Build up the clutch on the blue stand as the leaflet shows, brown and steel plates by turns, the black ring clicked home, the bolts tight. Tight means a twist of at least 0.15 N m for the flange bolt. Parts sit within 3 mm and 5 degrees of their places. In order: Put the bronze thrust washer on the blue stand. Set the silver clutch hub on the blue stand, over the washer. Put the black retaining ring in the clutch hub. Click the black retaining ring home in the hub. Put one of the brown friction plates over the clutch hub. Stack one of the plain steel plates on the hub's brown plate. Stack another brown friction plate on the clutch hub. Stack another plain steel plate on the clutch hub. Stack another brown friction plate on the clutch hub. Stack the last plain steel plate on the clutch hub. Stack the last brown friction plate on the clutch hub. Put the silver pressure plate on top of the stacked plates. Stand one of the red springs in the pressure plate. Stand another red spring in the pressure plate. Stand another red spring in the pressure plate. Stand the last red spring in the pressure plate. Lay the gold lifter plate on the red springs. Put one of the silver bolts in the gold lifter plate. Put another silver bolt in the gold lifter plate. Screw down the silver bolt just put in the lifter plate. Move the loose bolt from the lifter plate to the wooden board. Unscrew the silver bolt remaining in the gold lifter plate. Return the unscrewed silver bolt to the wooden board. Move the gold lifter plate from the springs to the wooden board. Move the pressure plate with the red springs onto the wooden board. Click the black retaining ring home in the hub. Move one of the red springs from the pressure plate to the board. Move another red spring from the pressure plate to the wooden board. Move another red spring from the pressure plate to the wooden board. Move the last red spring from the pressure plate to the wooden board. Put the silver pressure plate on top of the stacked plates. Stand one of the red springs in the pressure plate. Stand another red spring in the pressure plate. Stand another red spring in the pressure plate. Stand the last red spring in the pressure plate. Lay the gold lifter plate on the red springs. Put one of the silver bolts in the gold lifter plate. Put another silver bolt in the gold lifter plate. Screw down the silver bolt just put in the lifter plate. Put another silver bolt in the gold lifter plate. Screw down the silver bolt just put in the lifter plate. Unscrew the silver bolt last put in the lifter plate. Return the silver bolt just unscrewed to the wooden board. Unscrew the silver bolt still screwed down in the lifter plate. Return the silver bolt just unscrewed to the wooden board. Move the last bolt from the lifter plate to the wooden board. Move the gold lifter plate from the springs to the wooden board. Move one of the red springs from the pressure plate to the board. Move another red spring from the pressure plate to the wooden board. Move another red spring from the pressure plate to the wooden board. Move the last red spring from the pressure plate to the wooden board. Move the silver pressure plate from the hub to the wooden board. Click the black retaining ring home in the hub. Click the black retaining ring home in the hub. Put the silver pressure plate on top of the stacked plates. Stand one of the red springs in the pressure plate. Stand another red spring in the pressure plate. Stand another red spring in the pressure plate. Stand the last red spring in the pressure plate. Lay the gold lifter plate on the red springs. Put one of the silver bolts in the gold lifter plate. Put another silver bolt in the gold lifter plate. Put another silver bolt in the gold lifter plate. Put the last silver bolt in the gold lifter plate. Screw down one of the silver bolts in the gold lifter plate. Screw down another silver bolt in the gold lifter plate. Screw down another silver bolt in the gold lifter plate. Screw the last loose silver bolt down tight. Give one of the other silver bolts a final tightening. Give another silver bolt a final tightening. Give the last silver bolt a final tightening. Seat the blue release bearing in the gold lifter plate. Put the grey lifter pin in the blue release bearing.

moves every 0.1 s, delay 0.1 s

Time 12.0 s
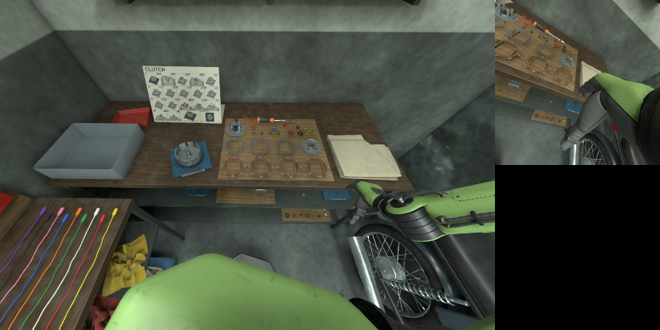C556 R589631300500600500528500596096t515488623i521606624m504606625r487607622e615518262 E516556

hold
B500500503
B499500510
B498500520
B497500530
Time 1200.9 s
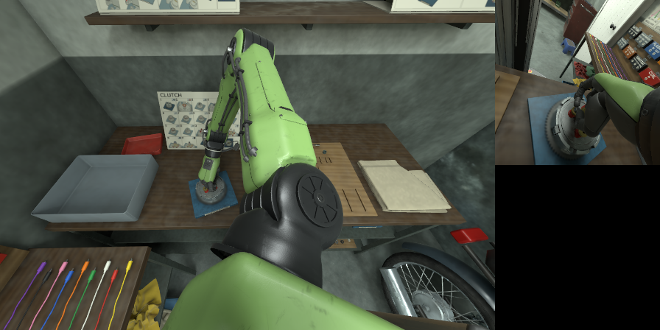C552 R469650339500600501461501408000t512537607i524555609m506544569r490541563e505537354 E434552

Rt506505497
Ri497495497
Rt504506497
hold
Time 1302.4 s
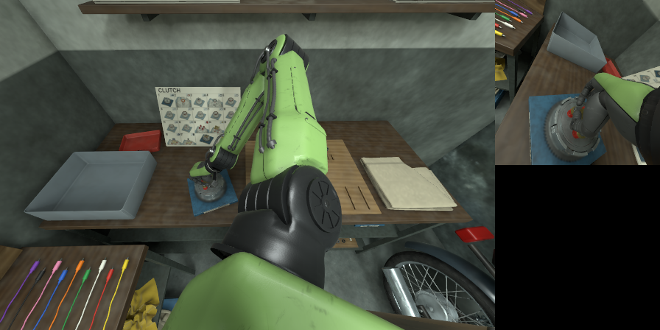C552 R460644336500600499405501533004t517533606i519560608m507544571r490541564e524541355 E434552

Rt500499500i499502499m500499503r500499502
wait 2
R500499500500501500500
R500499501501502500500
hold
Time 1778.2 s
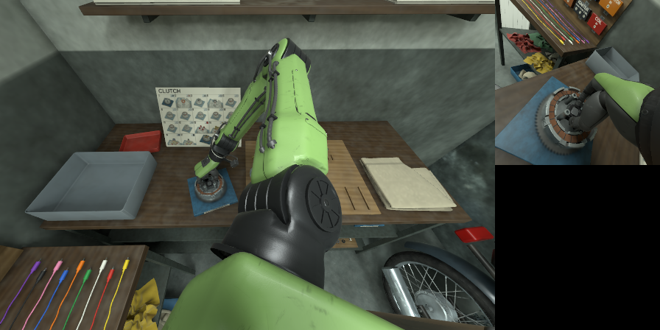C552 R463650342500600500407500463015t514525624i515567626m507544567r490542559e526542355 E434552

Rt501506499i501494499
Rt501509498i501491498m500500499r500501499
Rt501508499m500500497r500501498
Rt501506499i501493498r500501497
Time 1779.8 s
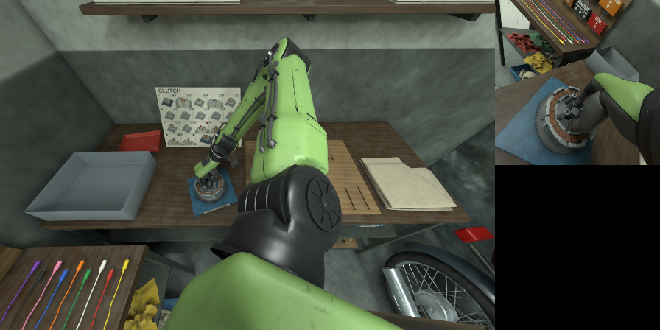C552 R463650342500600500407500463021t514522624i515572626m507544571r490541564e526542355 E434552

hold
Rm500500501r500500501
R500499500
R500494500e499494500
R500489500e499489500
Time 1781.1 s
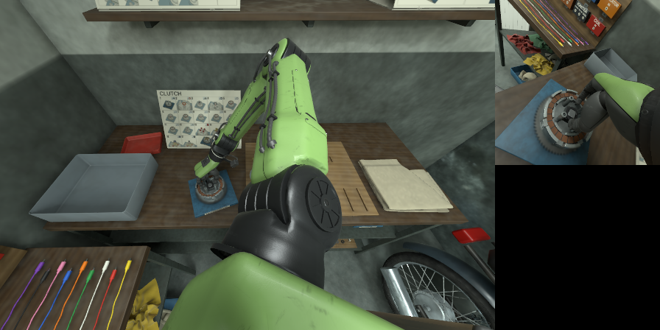C552 R463650342500600500407500463021t514522624i515572626m506543574r490540566e526542355 E434552

Rt500511500i500488500
Rt501504500i500495499m500500499
Rt500501500i500496499m500500501
Rt500503500i500497500
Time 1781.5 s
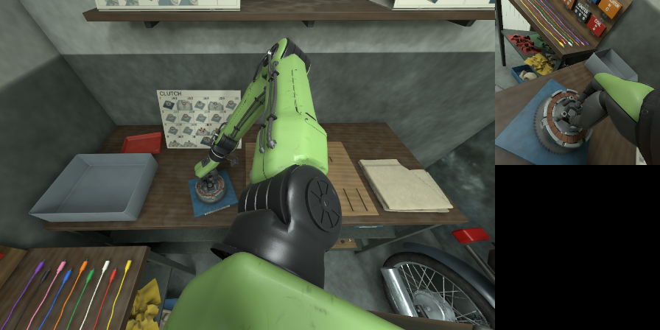C552 R463650342500600500407500463010t515528624i516564625m506543574r490540566e526542355 E434552

Rt500504500
hold
Rt500502499i500496499m500500499
Rt500506499i501492498m500500497r500500498
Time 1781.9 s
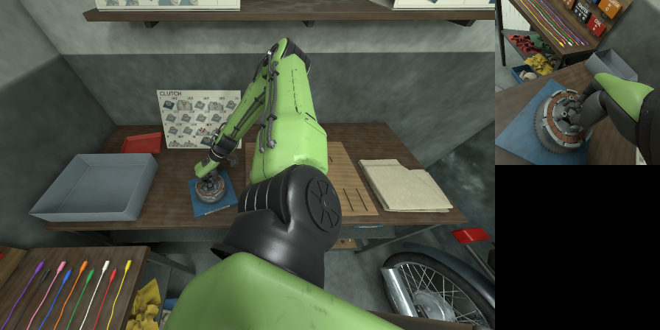C552 R463650342500600500407500463006t515531624i516561626m506543575r490540566e526542355 E434552

Rt500501500i500500499m500500499r500500501
Ri500502501r500500501
Rr500500501
Rm500500501
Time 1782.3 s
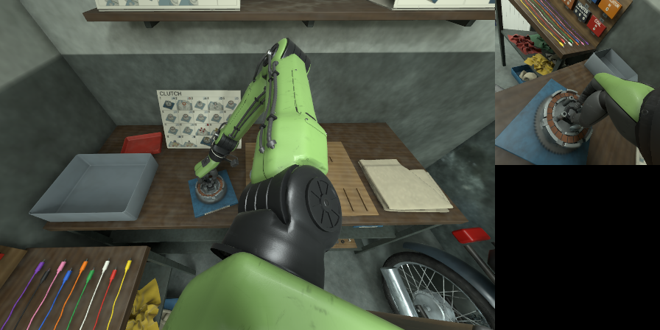C552 R463650342500600500407500463004t515533624i516560626m506543574r490540566e526542355 E434552

hold
R500504500e499504500
R500509500e499508500
R499510500e499510500
hold
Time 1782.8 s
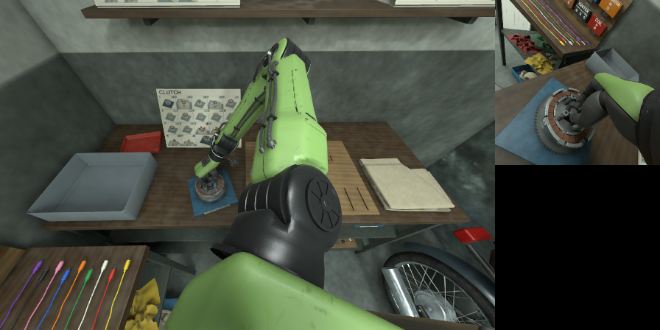C552 R462649342500600500407500463004t515532624i516560626m506543574r490540566e526542355 E434552

Ri499502500
Rt500503500i499503500
Ri499504500
hold
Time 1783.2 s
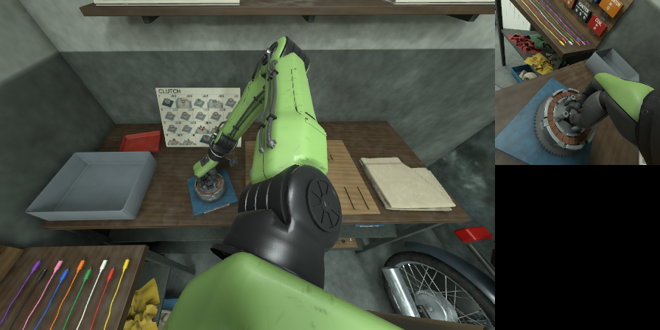C552 R462649342500600500407500462005t515531624i516559625m506544574r490540566e525542355 E434552

Rt500503500i499504501
R502505501t500504499i500499500m500500499
R502506501t501508498i501495499m500500497r500500497
R502507502500500500500t501509497i501494498
Rm500500497r500500497
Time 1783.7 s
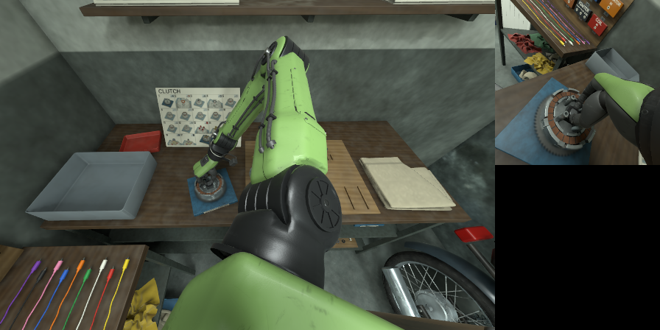C552 R461649342500600500407500463005t515531624i516559625m506544574r490540565e524542356 E434552

R503506502m500500497r500500497
Rm500500497r500500497
hold
Rm500500497r500501497
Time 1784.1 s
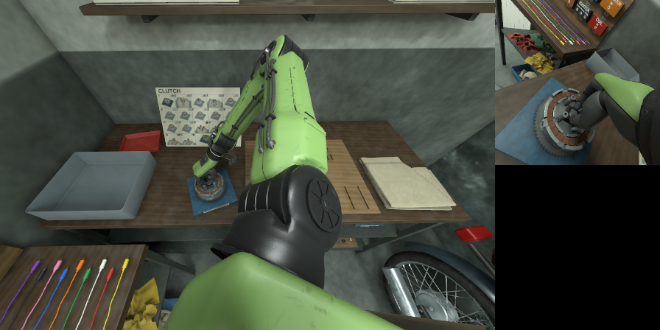C552 R461648342500600500407500462006t515530624i516558624m506544570r490540561e524541356 E434552

R503503502e506502500
R503498502e506497500
R503494502m500500497r500501498e506494500
R502494501r500501498
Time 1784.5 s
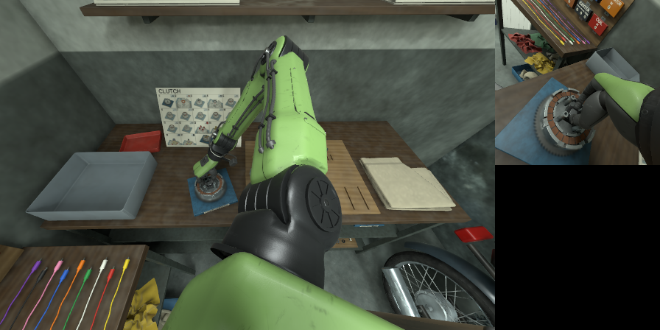C552 R462649342501600500407501462005t515532624i516560625m506544567r490541558e525542355 E434552

Rt500504499m500500497
Rt500501500i500499500m500501498r500501499
Rt499493502i499507502m500500510r500498509
Rt500497501i500502501m500499509r500498508
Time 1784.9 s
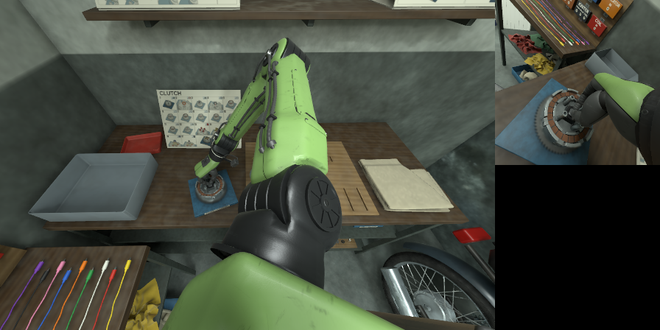C552 R463650342500600500407500462000t516540622i517554623m507544564r490542556e525542355 E434552

Rt500502500i500498500m500500504r500499504
Rm500500497r500500497
Ri500496499r500500497
Rm500500498r500500498
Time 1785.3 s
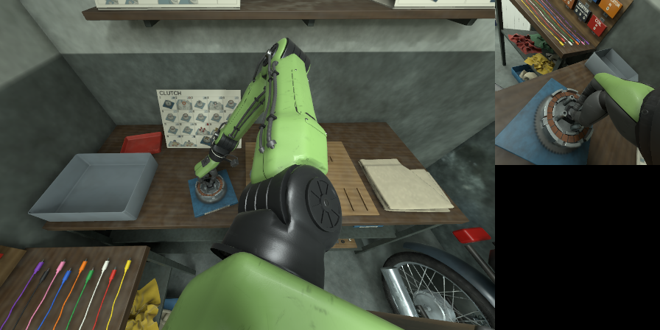C552 R463650342500600500407500462000t516539623i517554624m507544570r490541562e526542355 E434552

Rt500497500i500503500m499500500r500500501
R500500500500499500500t500488502i499512502m500500502r500500503
Rt499481502i498519502m500500505r500500505
Rt499483502i498517502m500500505
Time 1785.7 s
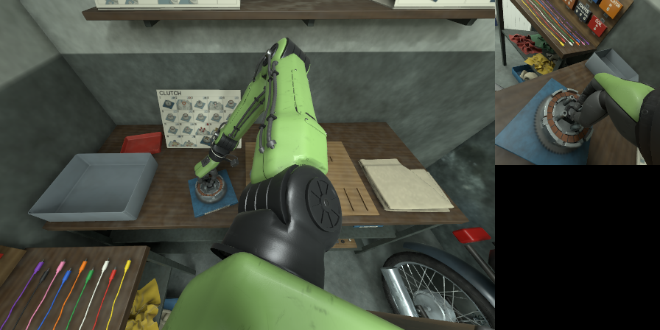C552 R463650342500600500408500462003t516534623i516560625m506544570r490540563e526542355 E434552

Ri499510500r500500503
Rt500496500
Rm500500501
hold
R500500499
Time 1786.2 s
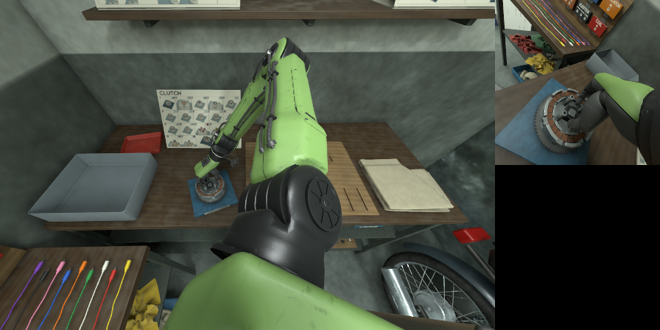C552 R463650342500600500408500462023t515520624i515574625m506544574r490540566e526542355 E434552

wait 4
R500501500
R500502500
R500503500
R500504500
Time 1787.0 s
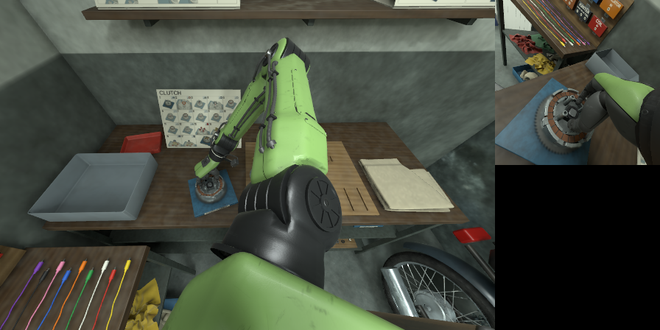C552 R463650342500600500408500462023t515520624i515574625m506544574r490540566e526542355 E434552

R500504500
R500504500
R500504500
R500504499
